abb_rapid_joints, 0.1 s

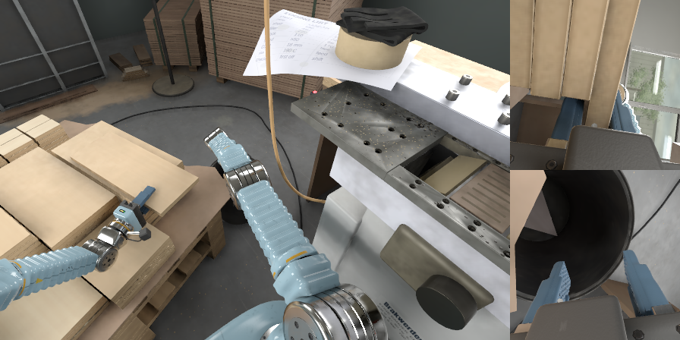R joints 10 86 -27 26 -20 45 -40, 754 -431 71, 28 -40 -87, 59 -64 49, 60. L joints 12 79 20 83 108 48 -90, 671 -82 187, 54 -84 0, 0 0 100, 26. Torso joints 255. Camera 40 -46 871, 57 -39 -73, -57 -82 0
T_ROB_R: MoveAbsJ [10.0,85.9,-26.7,26.2,-19.6,44.8,-39.7], vmax, fine, tool0;
T_ROB_R: g_MoveTo 59.7;
T_ROB_L: MoveAbsJ [11.9,78.6,19.8,83.0,107.6,48.3,-89.7], vmax, fine, tool0;
T_ROB_L: g_MoveTo 25.8;
Set_torso [255.0];

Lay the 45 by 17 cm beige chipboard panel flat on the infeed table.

T_ROB_R: MoveAbsJ [10.0,85.9,-26.7,26.1,-19.6,44.8,-39.7], vmax, fine, tool0;
T_ROB_L: g_MoveTo 0.2;
